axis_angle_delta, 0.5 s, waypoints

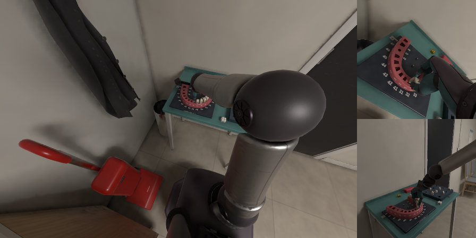R 526 258 884, 0 0 -100, 100 9 0, 5, tips 15 31 124, 16 58 126, 7 45 63, -10 42 56, -22 41 51. Base. Camera 8 179 1416, 52 19 -83, 34 -94 0

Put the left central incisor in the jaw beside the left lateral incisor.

position: 0.1 0.0 -2.2; gripper: 0.0; thumb: 0.0 0.2 0.0; index: 0.1 -0.2 -0.1; middle: 0.0 0.0 0.0; ring: 0.0 -0.1 0.0; little: 0.1 -0.1 0.1
base: 0.0 0.0 0.0
